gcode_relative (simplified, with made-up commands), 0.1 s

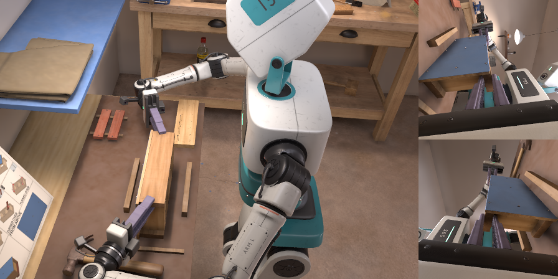R 390 -103 1002, -38 93 1, 0 1 -100, 20. L 389 193 1004, -38 -93 0, -1 0 100, 20. Base. Camera 250 1005 1974, -1 -75 -66, -100 -4 6

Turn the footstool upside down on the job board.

T1 G91 G1 X0.1 Y0.0 Z-0.6 A0.0 B0.0 C0.0 S41.7
T2 G91 G1 X0.3 Y-0.2 Z0.2 A-0.1 B0.1 C-0.1 S41.7
